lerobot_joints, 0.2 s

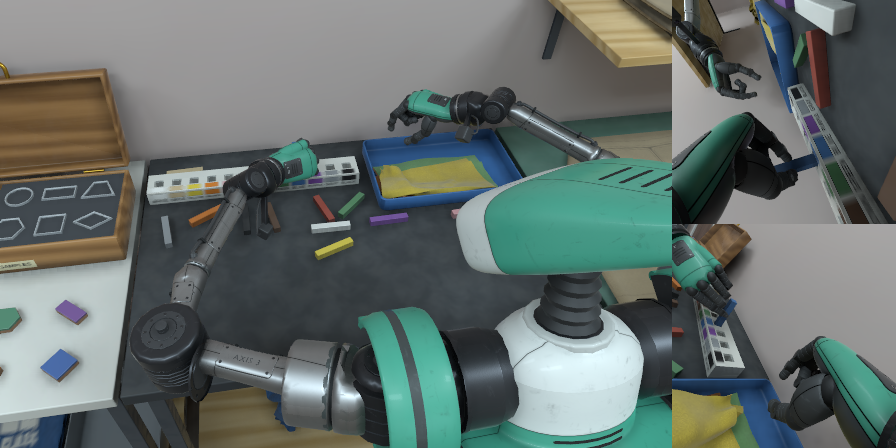R joints 103 29 -73 78 86 -37 -6, 724 29 904, 31 36 -88, 56 68 48, 17, tips 15 24 124, 15 69 126, 6 43 74, -10 40 66, -21 39 59. L joints 93 69 -73 96 124 -24 -113, 713 257 872, 91 -4 -42, 1 100 -7, 3, tips 15 -32 125, 16 -57 126, 7 -45 65, -10 -43 57, -22 -42 52. Torso joints 92. Base. Camera -183 343 1593, 69 -13 -72, -18 -98 1
{"right_j1.pos": 103.5, "right_j2.pos": 29.0, "right_j3.pos": -72.8, "right_j4.pos": 77.9, "right_j5.pos": 85.7, "right_j6.pos": -36.9, "right_j7.pos": -5.5, "right_grip.pos": 17, "right_thumb_x.pos": 14.8, "right_thumb_y.pos": 24.2, "right_thumb_z.pos": 124.3, "right_index_x.pos": 15.3, "right_index_y.pos": 68.6, "right_index_z.pos": 125.8, "right_middle_x.pos": 6.3, "right_middle_y.pos": 43.4, "right_middle_z.pos": 74.5, "right_ring_x.pos": -9.9, "right_ring_y.pos": 40.0, "right_ring_z.pos": 66.1, "right_little_x.pos": -21.0, "right_little_y.pos": 39.1, "right_little_z.pos": 59.3, "left_j1.pos": 93.5, "left_j2.pos": 69.3, "left_j3.pos": -73.4, "left_j4.pos": 95.8, "left_j5.pos": 123.9, "left_j6.pos": -24.1, "left_j7.pos": -113.3, "left_grip.pos": 4, "left_thumb_x.pos": 14.9, "left_thumb_y.pos": -32.4, "left_thumb_z.pos": 124.8, "left_index_x.pos": 16.1, "left_index_y.pos": -56.8, "left_index_z.pos": 126.0, "left_middle_x.pos": 6.7, "left_middle_y.pos": -44.8, "left_middle_z.pos": 64.5, "left_ring_x.pos": -10.0, "left_ring_y.pos": -43.0, "left_ring_z.pos": 57.2, "left_little_x.pos": -22.0, "left_little_y.pos": -41.8, "left_little_z.pos": 51.8, "t1.pos": 91.7, "forward.pos": 0.0, "left.pos": 0.0, "turn_left.pos": 0.0}

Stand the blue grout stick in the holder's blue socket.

{"right_j1.pos": 103.5, "right_j2.pos": 29.0, "right_j3.pos": -72.8, "right_j4.pos": 77.9, "right_j5.pos": 85.7, "right_j6.pos": -36.9, "right_j7.pos": -5.5, "right_grip.pos": 18, "right_thumb_x.pos": 15.3, "right_thumb_y.pos": 24.8, "right_thumb_z.pos": 123.6, "right_index_x.pos": 15.1, "right_index_y.pos": 68.9, "right_index_z.pos": 125.8, "right_middle_x.pos": 6.0, "right_middle_y.pos": 43.4, "right_middle_z.pos": 74.9, "right_ring_x.pos": -9.3, "right_ring_y.pos": 40.1, "right_ring_z.pos": 65.8, "right_little_x.pos": -21.4, "right_little_y.pos": 39.1, "right_little_z.pos": 58.9, "left_j1.pos": 93.2, "left_j2.pos": 69.5, "left_j3.pos": -73.3, "left_j4.pos": 96.1, "left_j5.pos": 123.9, "left_j6.pos": -23.8, "left_j7.pos": -113.4, "left_grip.pos": 0, "left_thumb_x.pos": 15.3, "left_thumb_y.pos": -41.3, "left_thumb_z.pos": 122.6, "left_index_x.pos": 17.8, "left_index_y.pos": -48.0, "left_index_z.pos": 123.2, "left_middle_x.pos": 6.6, "left_middle_y.pos": -44.8, "left_middle_z.pos": 63.7, "left_ring_x.pos": -10.1, "left_ring_y.pos": -43.1, "left_ring_z.pos": 57.1, "left_little_x.pos": -21.7, "left_little_y.pos": -41.8, "left_little_z.pos": 51.9, "t1.pos": 91.7, "forward.pos": 0.2, "left.pos": 0.0, "turn_left.pos": 0.0}
